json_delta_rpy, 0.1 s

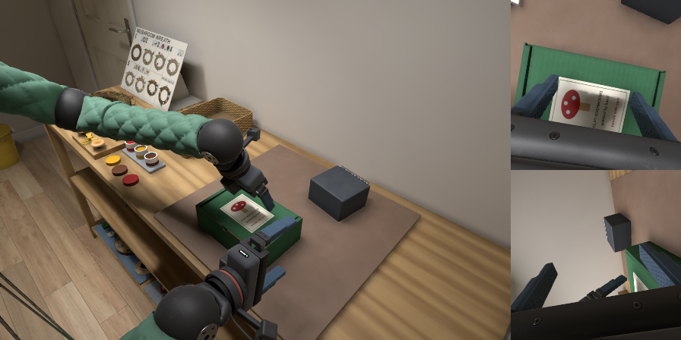R 490 -497 181, 98 -11 -16, -16 2 -99, 110. L 626 -328 126, 42 -6 -91, -15 -99 0, 95. Base. Camera 152 -694 643, 64 49 -59, 60 -80 0

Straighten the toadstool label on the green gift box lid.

{"left": {"position": {"x": -7.2, "y": 11.8, "z": 10.8}, "grip": 1.00}}
